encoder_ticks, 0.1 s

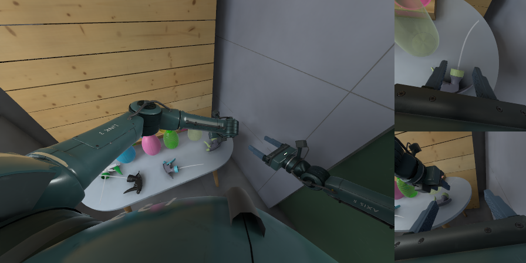R joints 51 58 -88 100 -111 -14 -5, 524 -148 131, 68 71 -21, 72 -69 0, 90. L joints 74 5 -104 67 42 -76 -75, 591 51 64, 53 28 -80, 47 -88 0, 50. Torso joints 63. Base. Camera 107 21 582, 67 18 -72, 26 -97 0
2628,2705,1048,3180,779,1885,1986,90,2885,2110,870,2813,2524,1181,1192,50,63,0,0,2048

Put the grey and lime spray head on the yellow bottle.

2629,2705,1048,3180,779,1885,1987,90,2880,2108,868,2806,2521,1186,1193,50,63,0,0,2048
